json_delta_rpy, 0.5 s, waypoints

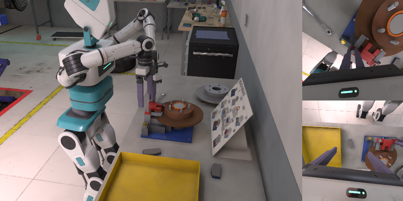R 447 -242 308, 0 0 -100, 0 100 0, 128. L 388 75 140, 0 0 -100, 76 -65 0, 16. Base. Camera 797 -1351 909, -25 85 -47, 96 28 0

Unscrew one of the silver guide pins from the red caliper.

{"right": {"position": {"x": 0.3, "y": -0.1, "z": -0.2}}, "left": {"position": {"x": 0.9, "y": 0.0, "z": -0.2}, "rotation": {"roll": 0.0, "pitch": 0.0, "yaw": -0.2}, "grip": 0.22}}
